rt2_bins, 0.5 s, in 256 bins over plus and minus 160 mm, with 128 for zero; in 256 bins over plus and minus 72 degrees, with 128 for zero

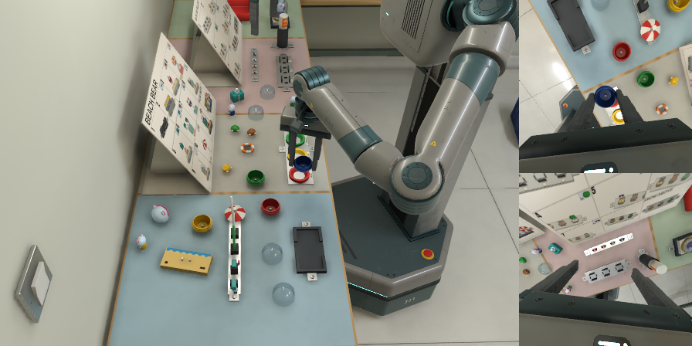R 352 -438 187, 0 0 -100, -75 -66 0, 128. L 470 159 109, 0 0 -100, 81 -59 0, 51. Base. Camera 928 1011 1061, -25 -65 -72, -93 36 1

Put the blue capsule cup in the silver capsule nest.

0 128 128 128 128 128 128 0 92 28 128 128 128 90 160 128 128 128
